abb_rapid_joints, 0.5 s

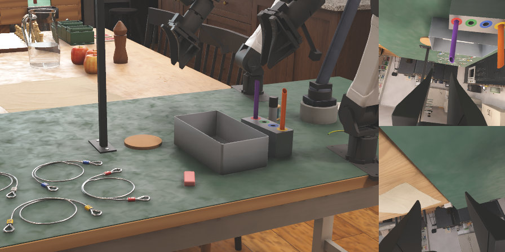R joints -2 -34 137 38 86 1, 303 -296 108, 63 5 -78, 0 100 6, 75. L joints 78 -16 109 77 140 76, 209 104 189, 77 6 -63, -7 100 1, 30. Camera 858 1437 505, -31 -90 -31, -95 32 2
T_ROB_R: MoveAbsJ [-2.1,-34.1,137.3,37.8,85.8,0.7], vmax, fine, tool0;
T_ROB_R: g_MoveTo 75.0;
T_ROB_L: MoveAbsJ [77.5,-15.7,109.2,76.5,140.0,76.4], vmax, fine, tool0;
T_ROB_L: g_MoveTo 30.0;

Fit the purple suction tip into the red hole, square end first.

T_ROB_L: MoveAbsJ [76.7,-14.4,104.1,79.5,139.9,75.4], vmax, fine, tool0;
T_ROB_L: g_MoveTo 29.7;
